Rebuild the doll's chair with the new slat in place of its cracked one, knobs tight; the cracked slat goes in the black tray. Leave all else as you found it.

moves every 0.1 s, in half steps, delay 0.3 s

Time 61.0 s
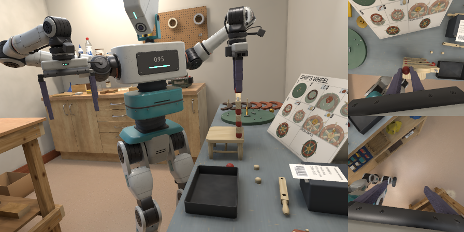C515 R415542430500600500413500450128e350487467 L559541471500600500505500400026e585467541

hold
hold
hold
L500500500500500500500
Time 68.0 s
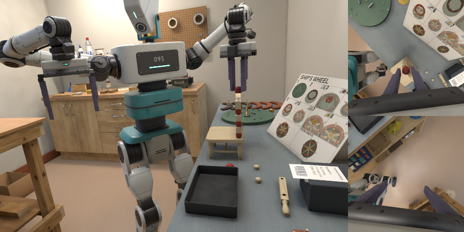C515 R415542430500600500413500450128e350487467 L559541471500600500570500429036e583463542

L500500500500548500500
L500500500500596500500
L500502500500612500500e514522497
L500500500500614500500
L500500500500614500500
L502500499500612500500
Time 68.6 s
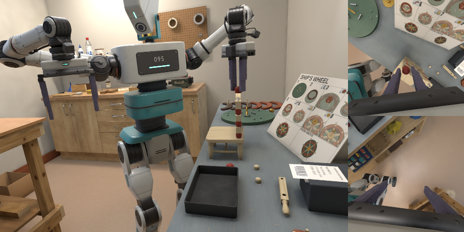C515 R415542430500600500413500450128e350487467 L559541471500600500541500409036e585465541

L500500500500614500500e510518497
L500500500500614500500
L500500500500614500500
L500502500500612500500e508518498
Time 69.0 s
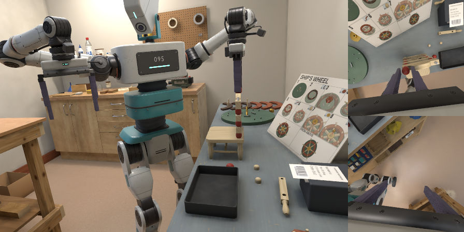C515 R415542430500600500413500450128e350487467 L559541471500600500467500405036e587470541

L500502500500612500500
L500500500500614500500
L500500500501614502500e508516498
L500500500501614502500
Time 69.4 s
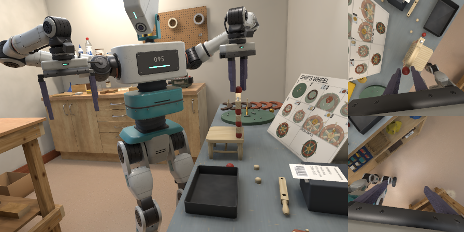C515 R415542430500600500413500450128e350487467 L559541471500600500407500463036e589474540

L500500500500614500500
L500500500500612500500
L500500500500612500500e504512498
L500500500500606500464
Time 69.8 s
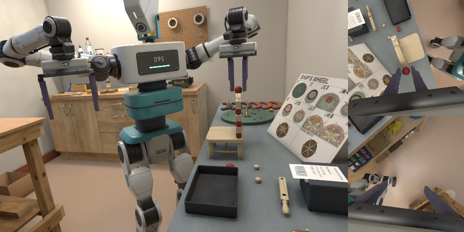C515 R415542430500600500413500450128e350487467 L559541471500600500412500547036e591478539

L499500498500566500500
L500502500500524500500
L500500500
hold
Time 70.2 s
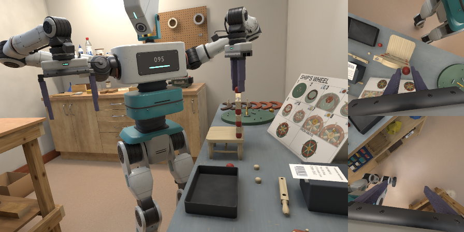C515 R415542430500600500413500450128e350487467 L559541471500600500486500599036e592482538

hold
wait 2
L500500500500450500500
L500500500500402500500e496484504
L500500500500388500500
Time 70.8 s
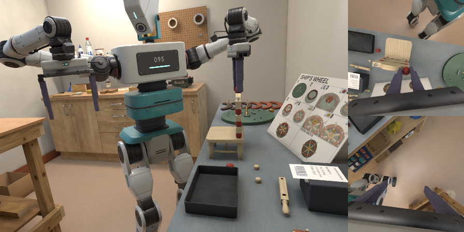C515 R415542430500600500413500450128e350487467 L559541471500600500497500600026e592482538

L498500501500386500500
L498500501500386500500e494480505
L500500500500386500500
L500500500500386500500
